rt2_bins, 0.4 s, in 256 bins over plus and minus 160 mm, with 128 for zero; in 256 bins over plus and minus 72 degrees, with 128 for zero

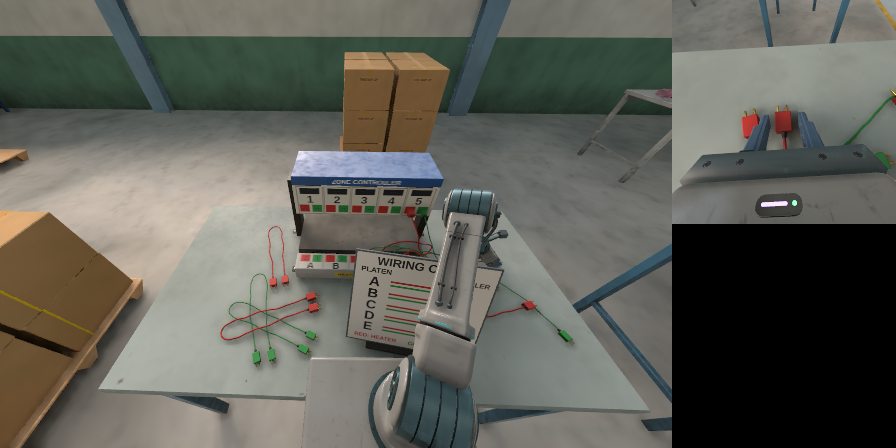R 562 -487 25, 4 -77 -64, -100 -5 0, 40. Base. Camera 5 151 765, 71 1 -70, 1 -100 0

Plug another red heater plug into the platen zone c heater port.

0 129 128 122 128 128 128 162 128 128 128
